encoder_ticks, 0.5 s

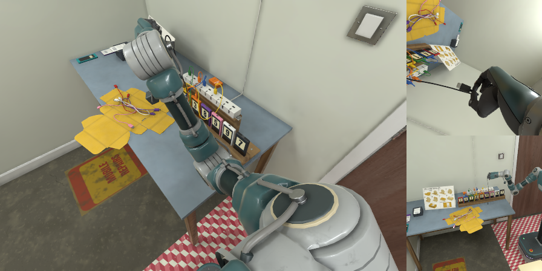R joints 41 13 -5 117 -21 -87 -60, 604 -319 1268, 36 -89 -27, 93 38 0, 0, tips 17 38 106, 19 52 108, 7 44 69, -9 41 62, -21 40 56. Torso joints 792. Base. Head -39 50. Camera 113 -53 1509, 49 -40 -77, -63 -77 0
2512,2200,1987,3384,1811,1058,1370,0,17,38,106,19,52,108,7,44,69,-9,41,62,-21,40,56,792,0,0,2048,1600,2620

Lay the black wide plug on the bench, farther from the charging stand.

2635,2126,1768,3323,1496,853,1437,0,18,41,105,19,48,106,7,44,70,-10,41,61,-21,40,56,793,0,0,2048,1599,2620
